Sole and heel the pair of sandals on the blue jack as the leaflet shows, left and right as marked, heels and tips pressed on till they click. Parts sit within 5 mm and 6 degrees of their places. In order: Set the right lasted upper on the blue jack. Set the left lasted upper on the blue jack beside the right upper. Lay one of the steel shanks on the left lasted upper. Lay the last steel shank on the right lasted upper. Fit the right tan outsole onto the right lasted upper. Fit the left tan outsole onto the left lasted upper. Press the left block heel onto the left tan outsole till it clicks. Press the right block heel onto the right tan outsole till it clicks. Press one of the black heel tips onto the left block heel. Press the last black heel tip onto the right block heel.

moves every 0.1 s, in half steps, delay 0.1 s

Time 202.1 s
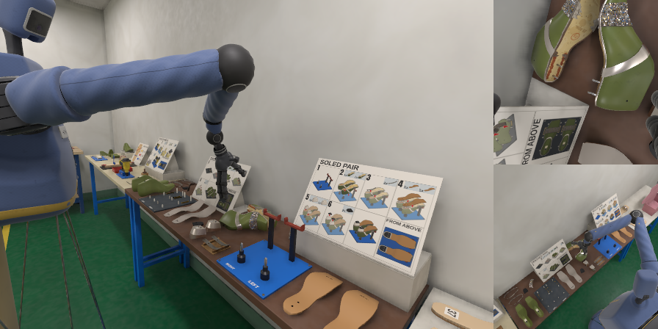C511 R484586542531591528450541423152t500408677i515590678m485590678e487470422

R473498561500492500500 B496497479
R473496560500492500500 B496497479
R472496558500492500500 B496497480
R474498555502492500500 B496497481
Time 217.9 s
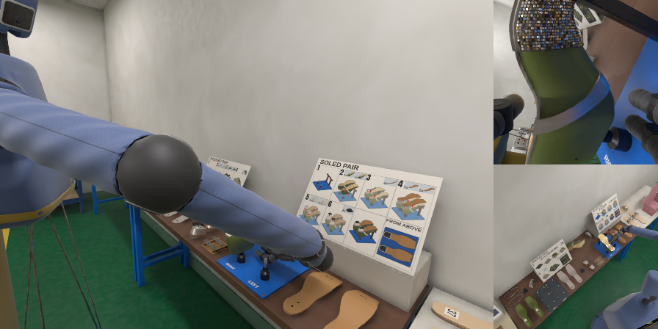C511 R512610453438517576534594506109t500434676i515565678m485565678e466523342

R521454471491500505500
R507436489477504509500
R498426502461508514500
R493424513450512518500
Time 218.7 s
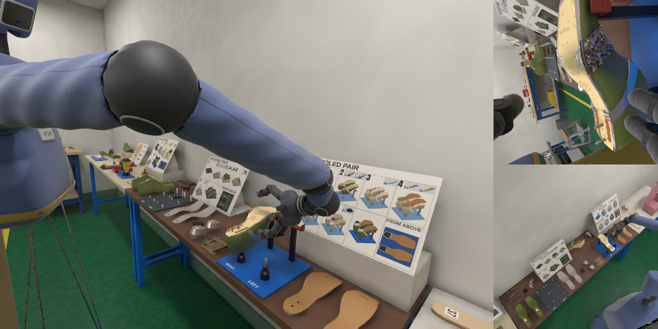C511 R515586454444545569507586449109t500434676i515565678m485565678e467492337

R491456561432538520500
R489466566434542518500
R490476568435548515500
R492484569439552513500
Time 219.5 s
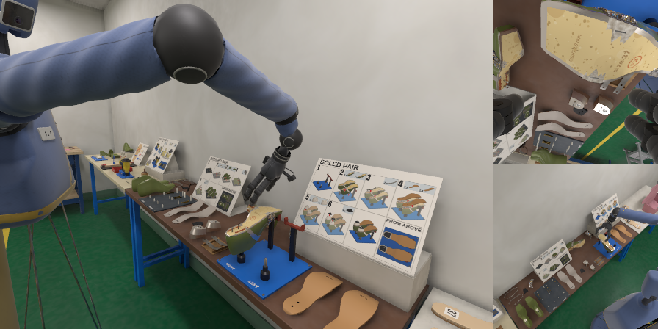C511 R514578481468587536437508423109t500434676i515565678m485565678e472472363

R495510575453566493500
R497516579455566491500
R497520581460566486500
R500524587464564484500
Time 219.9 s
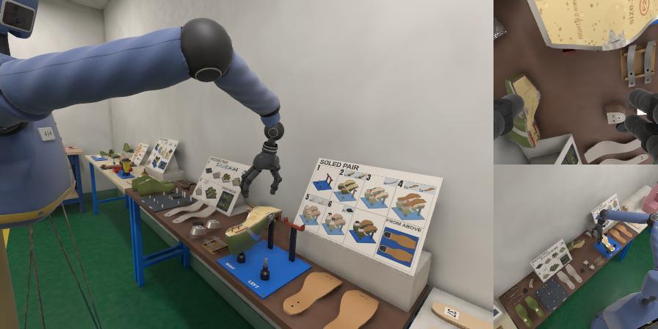C511 R515581497485598515407491464109t500434676i515565678m485565678e475468388

R503532594472552485500
R506538604480540486500e484526659
R510546608489524491500
R515548613495508494500
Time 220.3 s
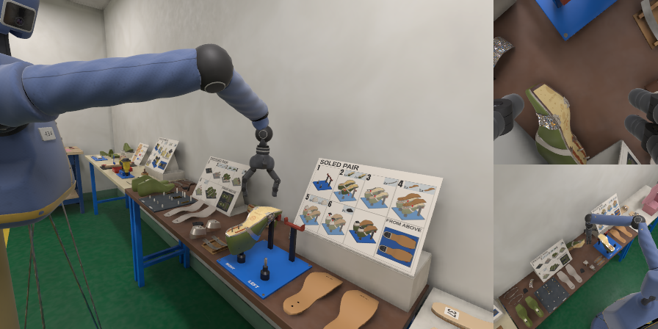C511 R517590521498600498400498502109t500434676i515565678m485565678e472472428

R516550607
R517546599
R520538584
R518532568
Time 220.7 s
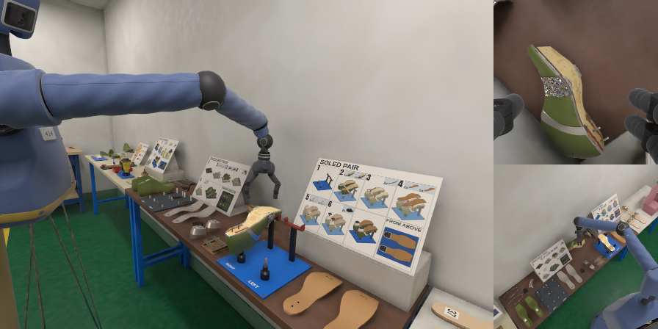C511 R521600540498600497400498502109t500434676i515565678m485565678e466481450

R513526547
R509522527
R505512511
R500506502
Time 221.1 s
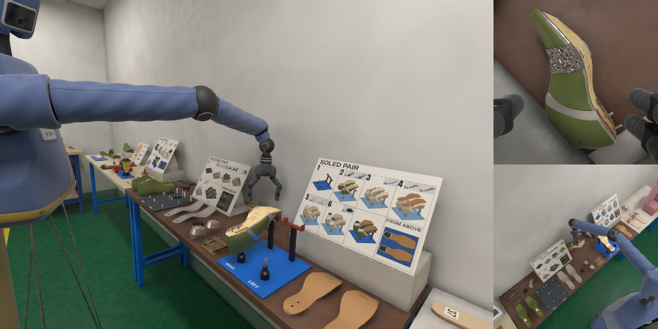C511 R524605549498600497400499502109t500434676i515565678m485565678e458490467

R498500500502500500500
hold
Rt500505500i500498500m500497500
R500510502t500507500i500494500m500494500
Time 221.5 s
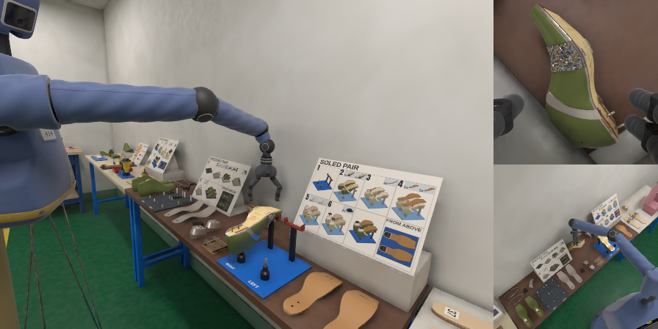C511 R524606550498600498400499502109t500434676i515565678m485565678e458491468

R505528506m500494500
R503546506i500495500m500495500
R500558504498500500500
R498560500t500497501m500498501
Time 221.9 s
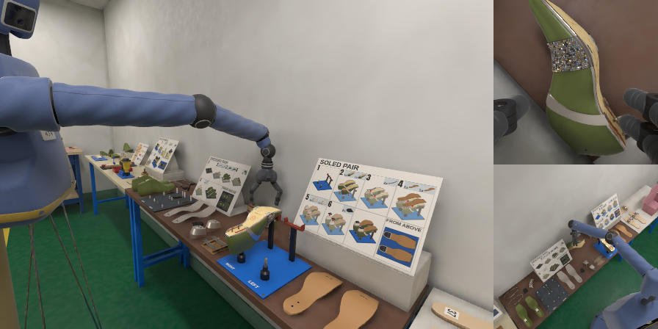C511 R526614550498600498400498502096t500440676i515559678m485559677e455497472

R494554501t500507501i500491501m500491501
R496544496t500501500i500499500m500500501
R494538497m500502500
R494528497i500504500
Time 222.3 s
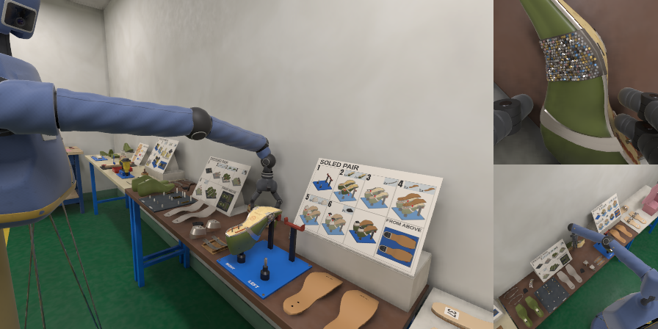C511 R526626551498600497400498502090t500442677i515555678m485555679e451508478

R493522495
R494512497
hold
hold
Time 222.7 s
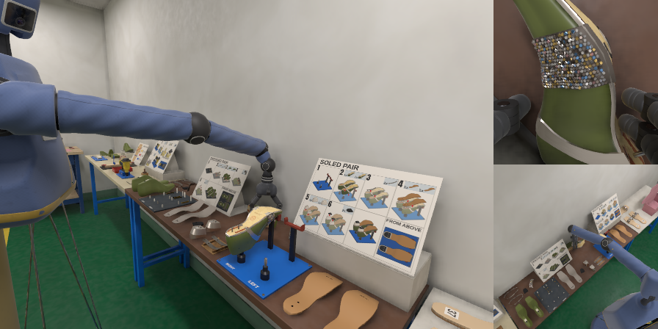C511 R526630551498600497400498502095t500441676i515558678m485558678e449513479

hold
R494500497t500503500i500499500
Rt500506500i500496500
hold
Rt500504500i500495500
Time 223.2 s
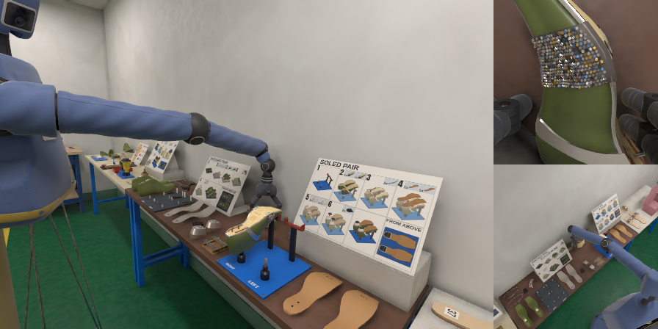C511 R526630551498600497400498502092t500443676i515557678m485559678e449513480

Rt500504500i500495500
Rt500504500i500495500
Rt500505500i500495500
Rt500505498i500495499
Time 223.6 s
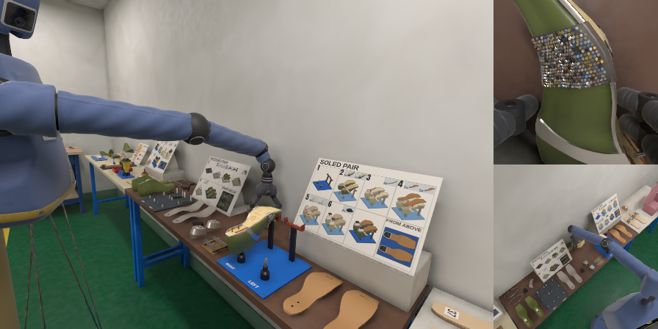C511 R526630551498600497400498502082t500450676i515550678m485559678e449513480

Rt500505496i500495497
Rt500506493i500499499
Rt500508500i500494500m500493500
Rt500523498i500480499m500479499
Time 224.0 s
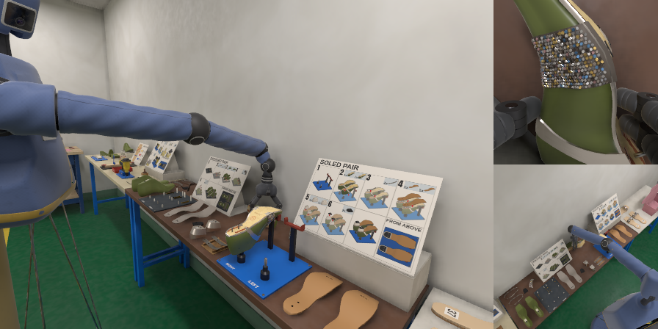C511 R526630551498600497400498502076t500455672i515548677m485559678e449513480

Rt500537491i500467493m500465495
Rt500542485i500463491m500462494
Rt500542482i500462490m500461493
hold
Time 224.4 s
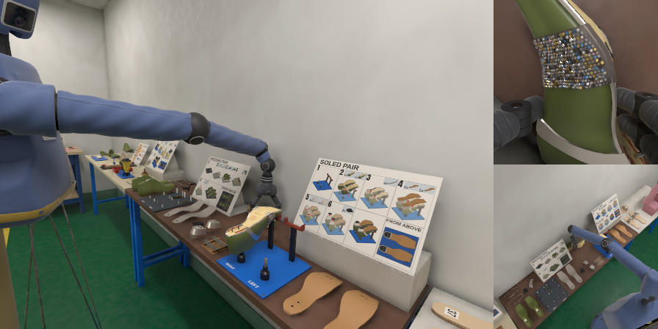C511 R526630551498600497400498502071t500457674i515546678m485556678e449513480

hold
R484502488t500540483
R475498479
R469498471
R464498470500498500500
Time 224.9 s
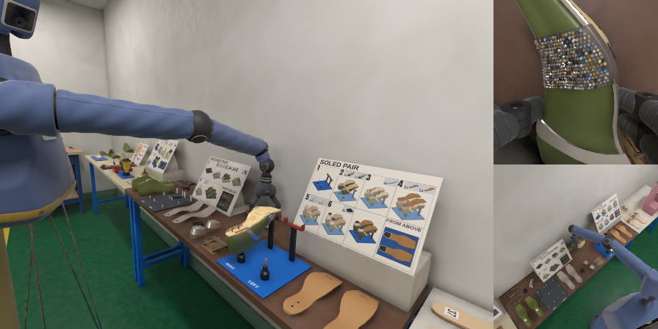C511 R524630549498600497400498502071t500458673i515546678m485556678e454510473

R465498472
R469498475
R476498481
R483500488
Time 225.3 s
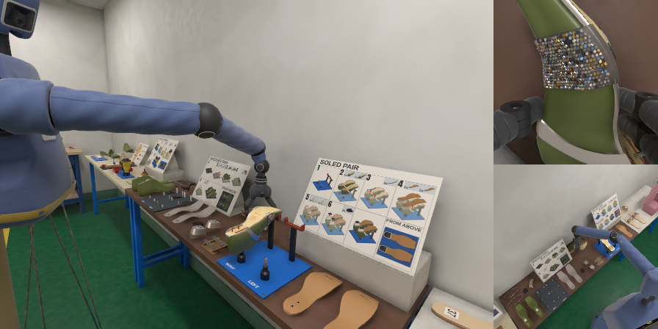C511 R518630543499600497400499501071t500458673i515546678m485556678e463504459

R489500493
R494500497
hold
hold
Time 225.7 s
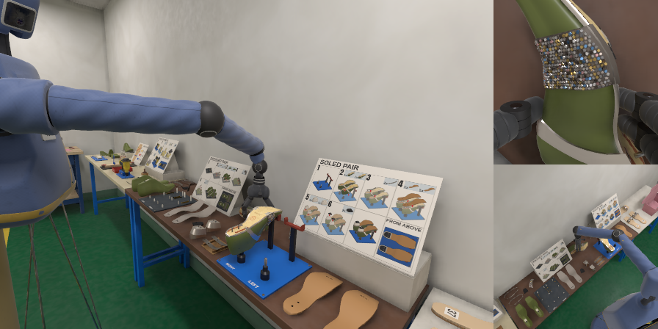C511 R516630542498600498400498501071t500458673i515546678m485556678e464504456

R498500500t500521495i500480497m500480499
R498500500498498500500t500499500i500499500m500499500
R498502502t500499502i500501500m500501500
R498502502500498500500t500498503i500503500m500503500
R496500502500496500500t500498503i500504500m500504500
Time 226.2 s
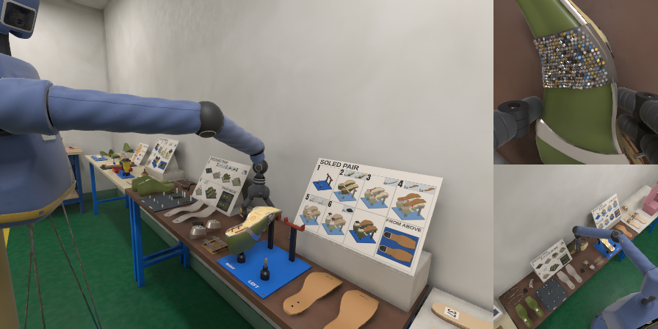C511 R516630542498600497400498500075t500455673i515548678m485557678e464504457

R498498502500496500500t500490502i500509500m500508500
R498496504500494502500t500478501i500516500m500515500
R497496506500488502500t500480500i500515500m500512500
R497498510498480504500t500488500m500505500
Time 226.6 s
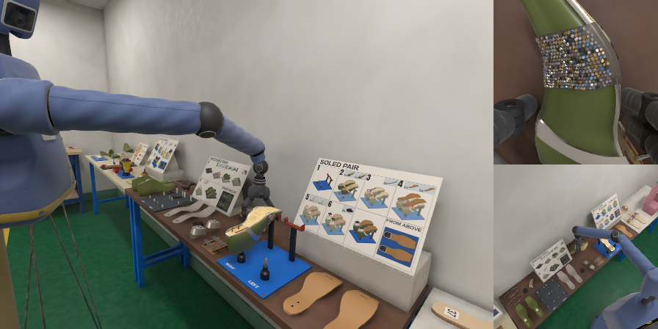C511 R516631542497600497400497497096t500443677i515557678m485566678e463504458

R500500514499476506500t500497500m500497500
R500500516499472508500i500501500m500495500
R500500514497468508500
R498500516497468508500
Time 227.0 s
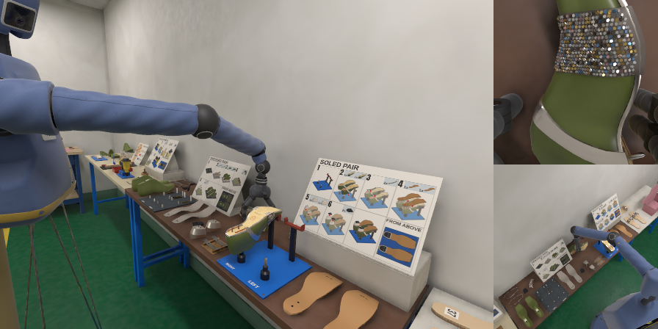C511 R516631545492600495403491479113t500432677i515567678m485569678e458506467

R498498516499470508500
R496496517501476506500m500499500e443538567
R491498509498482504500e464518540
R492498499498490502500e482512520
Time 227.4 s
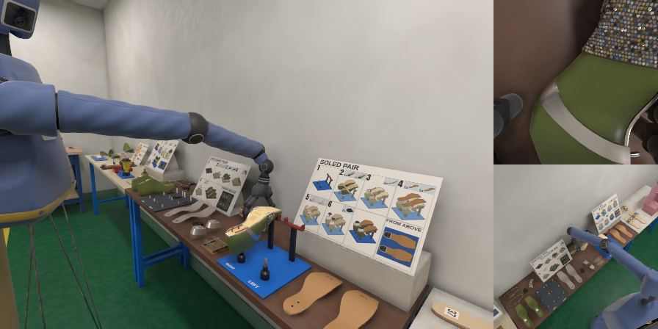C511 R517631549487599493411485458113t500432677i515567678m485567678e446513483

hold
hold
hold
Rt500505500i500494500m500495500
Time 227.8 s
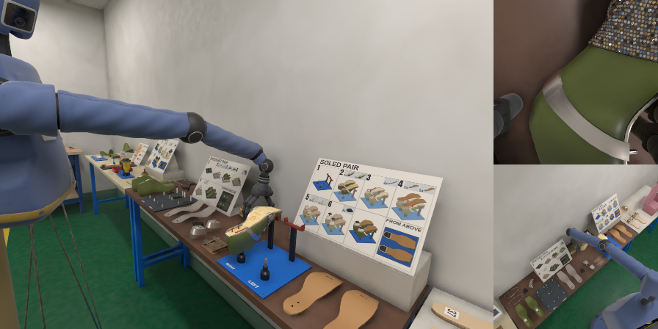C511 R517631550486599491413484454112t500432677i515567678m485567678e444513485

hold
Ri500499500m500495500
Rt500503500m500495500
Rm500495500
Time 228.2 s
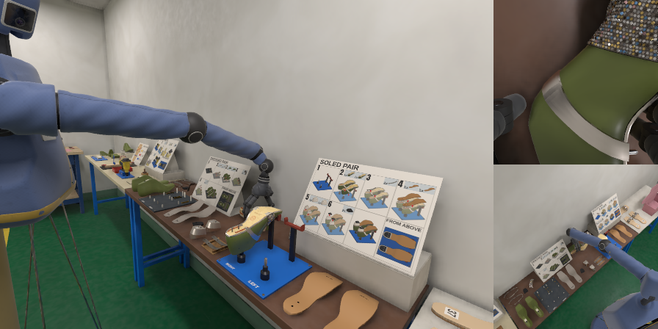C511 R517631549486599491413484454105t500436677i515564678m485562678e445513485

Rt500503500m500495500
Rt500503500m500495500
Rt500504500m500500501
R493498495m500501500
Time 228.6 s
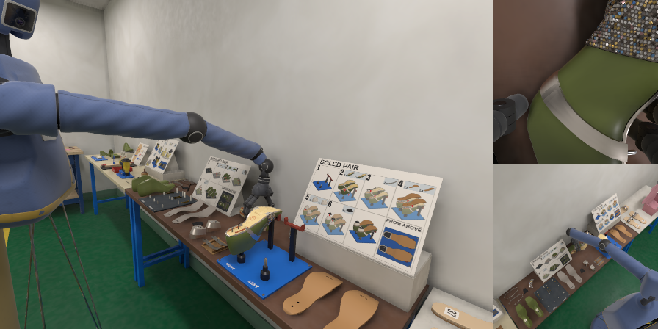C511 R517631549486599491413484454100t500438676i515565678m485558678e445513485

Rt500503500
Rt500503500
hold
Rt500509500i500491501m500492500
Rt500525498i500478500m500479499
Rt500541492i500466497m500467496
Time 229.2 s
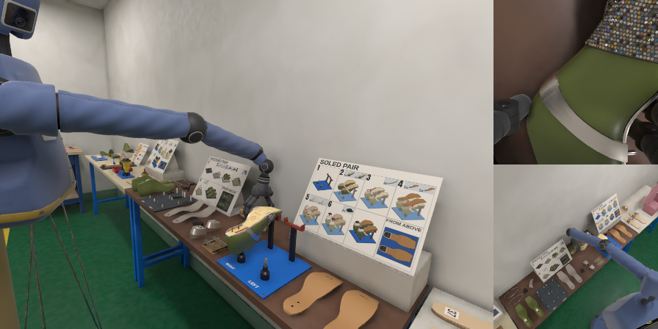C511 R517631549486599491413484454094t500443676i515562678m485557678e445513485

Rt500546489i500463496m500463494
Rt500548488i500462495m500461493
Rt500549487i500460494m500460492
hold
Rt500548488
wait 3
R495498493
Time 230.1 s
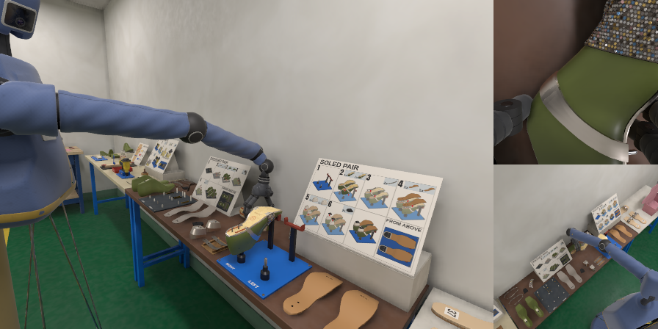C511 R517631549486599491413484454091t500444676i515560678m485556678e445513485

R497498492
hold
hold
R491476493
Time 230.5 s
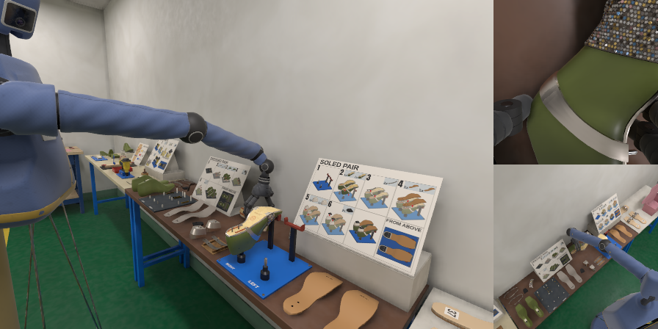C511 R517631549486599491413484454091t500444676i515560678m485556678e445513484

R487452491
R486422485
R482400480
R484378470505510506500
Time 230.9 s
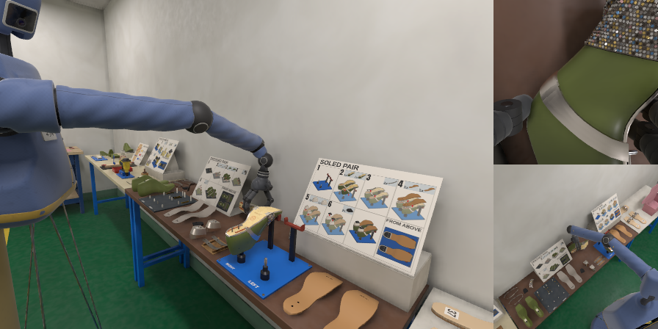C511 R515620548487599492413485454091t500444676i515560678m485556678e451502478

R486374461510522513500
R492382447512528517500e547422400
R493396438514530519500e542418391
R496408432515532522500e539438381
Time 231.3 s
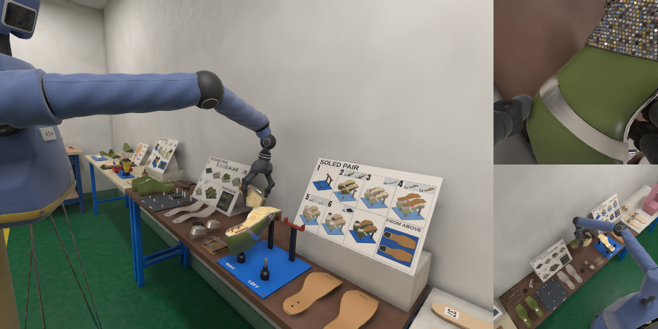C511 R513595540480598503407482467091t500444676i515560678m485556678e463480455

R496424426515534524500e538474377
R497434424513534527500e534494373
R498440416513536529500e527496370
R498446410514536531500e521496363
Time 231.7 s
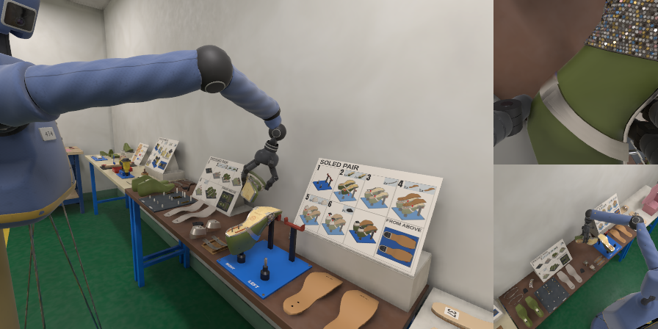C511 R513580524468592520405470489091t500444676i515560678m485556678e472470423

R497452404514536535500e514506359
R497460402514536537500e505508365
R499470400513536539500e501530367
R498474398511536543500e499558369
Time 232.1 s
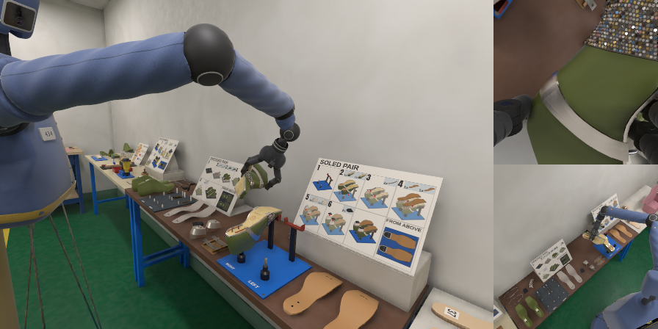C511 R512570504456580540415448510091t500444676i515560678m485556678e475469389

R498480396511534545500e492572378
R498486394511530545500e487576383
R498492392509528547500e483576391
R496498392508528549500e476578400
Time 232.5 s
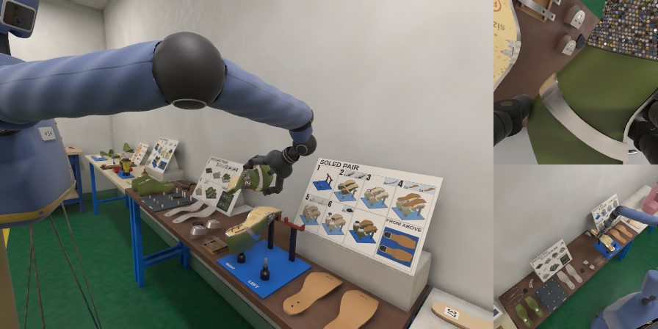C511 R512566479445557561445421525091t500444676i515559678m485555678e472487352

R495504388508524549500e474578410
R495510384508522551500e469572419
R495522382508520551500
R492532380508516549500
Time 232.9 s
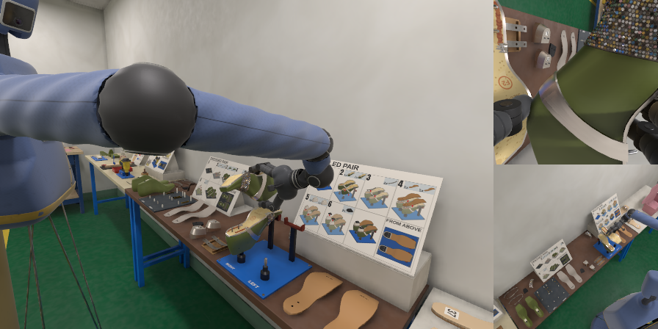C511 R511568456441536572478407528091t500444676i515559678m485555678e466500335

R493548386507512545500
R494560396507510540500
R492574416503506530500
R493580440502502518500
